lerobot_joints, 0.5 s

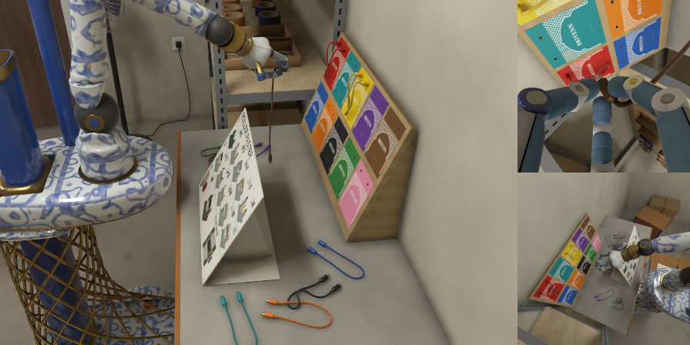R joints 0 0 9 124 -104 -16 -25, 560 147 360, 70 39 -60, -67 65 -37, 9, tips 0 -13 147, 12 6 147, -10 4 147. Torso joints 584. Base. Camera 334 -1228 963, 10 81 -57, 99 -12 -1
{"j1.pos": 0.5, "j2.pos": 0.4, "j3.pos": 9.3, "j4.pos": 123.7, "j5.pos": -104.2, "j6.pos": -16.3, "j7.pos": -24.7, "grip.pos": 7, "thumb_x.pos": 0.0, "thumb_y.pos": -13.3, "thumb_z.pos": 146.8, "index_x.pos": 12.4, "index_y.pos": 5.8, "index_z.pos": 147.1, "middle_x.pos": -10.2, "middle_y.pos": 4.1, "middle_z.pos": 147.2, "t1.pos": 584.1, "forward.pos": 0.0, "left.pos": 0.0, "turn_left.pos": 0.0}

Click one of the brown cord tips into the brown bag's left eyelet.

{"j1.pos": 11.8, "j2.pos": 5.1, "j3.pos": -1.5, "j4.pos": 119.2, "j5.pos": -102.5, "j6.pos": -34.6, "j7.pos": -22.3, "grip.pos": 0, "thumb_x.pos": 0.0, "thumb_y.pos": -13.5, "thumb_z.pos": 146.0, "index_x.pos": 4.5, "index_y.pos": 4.8, "index_z.pos": 144.2, "middle_x.pos": -2.2, "middle_y.pos": 2.9, "middle_z.pos": 144.0, "t1.pos": 584.1, "forward.pos": 0.0, "left.pos": -0.1, "turn_left.pos": 0.0}
